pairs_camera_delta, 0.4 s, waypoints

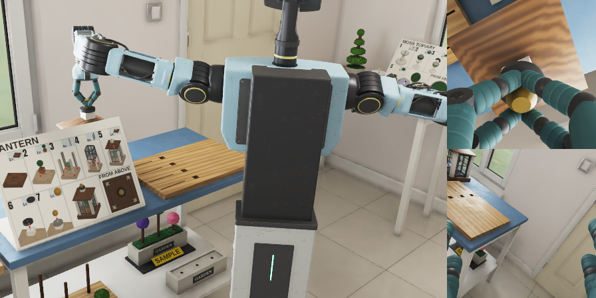R 480 -198 1898, -94 -7 33, 27 -73 63, 112, tips 19 -66 131, 19 66 131, -19 66 131, -19 -66 131. L -462 -162 1790, -5 91 41, -95 7 -29, 0, tips 19 6 130, 19 -6 130, -19 -6 130, -19 6 130. Base. Camera 879, 5 -91 -41

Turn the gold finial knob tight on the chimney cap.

R: position x=+0 y=+0 z=+0 | L: position x=+0 y=+3 z=+1 rotation rx=-3.2 ry=+55.5 rz=+24.6 thumb thumb_x=-1 thumb_y=-7 thumb_z=-3 index index_x=+0 index_y=+12 index_z=-5 middle middle_x=+0 middle_y=+9 middle_z=-4 ring ring_x=+0 ring_y=-11 ring_z=-5 | base forward=+0 left=+0 turn_left=+0.0
